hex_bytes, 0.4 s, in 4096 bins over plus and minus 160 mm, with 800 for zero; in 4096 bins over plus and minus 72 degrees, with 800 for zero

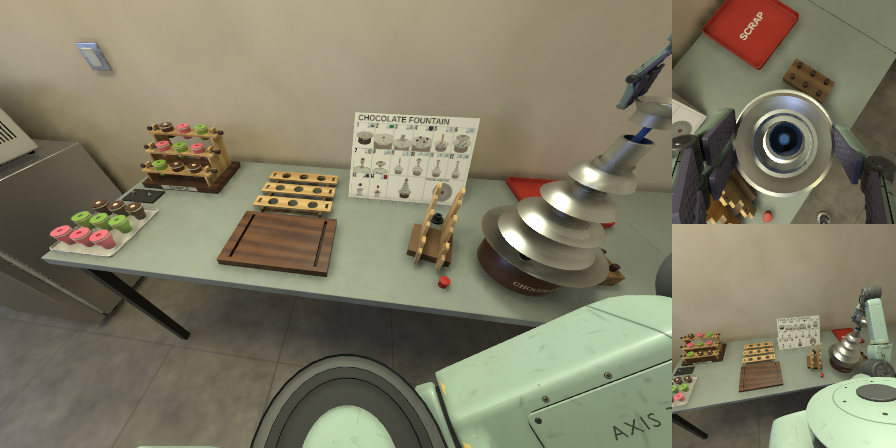R 512 110 371, 44 87 23, 45 0 -89, 77. Base. Camera 550, 0 71 70, 100 0 0

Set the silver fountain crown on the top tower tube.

7A08008A88008008006BC800800800
